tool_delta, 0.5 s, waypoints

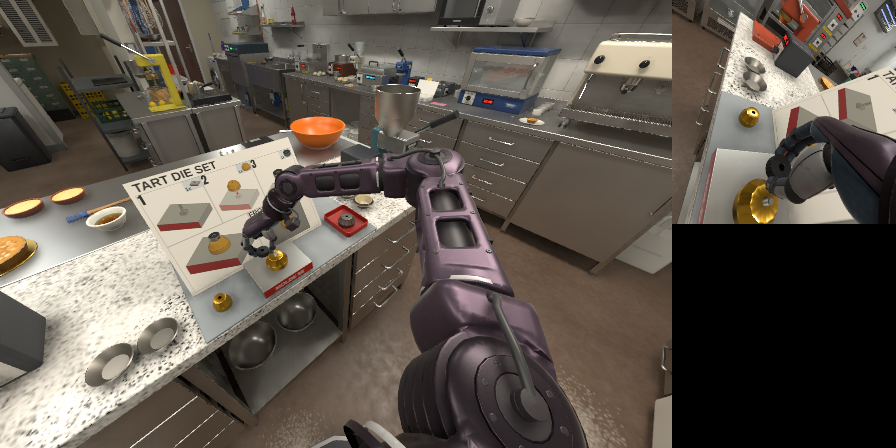R -181 421 386, 0 100 0, -99 0 -13, 24, tips 13 22 104, 20 58 105, 5 59 105, -9 35 47, -18 35 43. Base. Head -43 41. Camera 533, 0 65 76, 100 0 0

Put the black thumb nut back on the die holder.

R486482501500500455485t501508498i499496499m500496499r500500500l500500500 B500500500
